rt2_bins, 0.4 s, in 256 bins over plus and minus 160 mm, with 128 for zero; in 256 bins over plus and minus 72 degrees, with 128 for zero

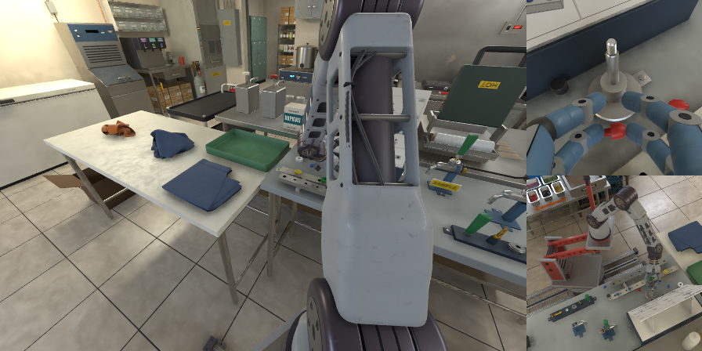R 694 -456 925, -2 -72 -70, -100 3 -1, 14, tips 18 -15 147, 18 15 147, -18 19 148, -18 -19 148. Base. Head -31 37. Camera 289 145 1388, 69 -41 -60, -52 -86 0

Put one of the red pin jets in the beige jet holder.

0 79 136 134 128 129 128 222 128 128 128 128 128 128 128 126 127 128 129 127 128 128 128 128 128
